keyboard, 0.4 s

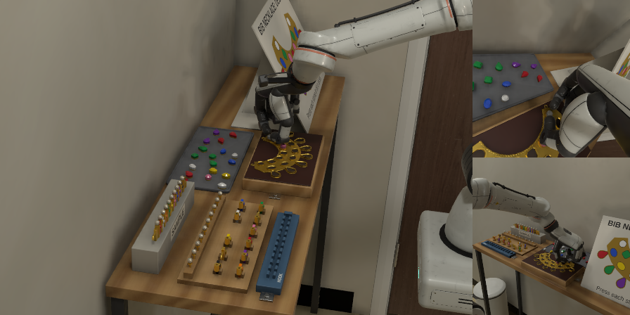R 112 801 1649, 0 100 1, -41 0 91, 5, tips 24 47 154, 25 85 156, 9 62 97, -14 58 86, -31 57 78. Base. Camera 1685, 2 46 89, 100 -4 0

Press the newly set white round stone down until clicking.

> r4 middle -1 -1 4 ring 0 -1 4 little 0 -1 4
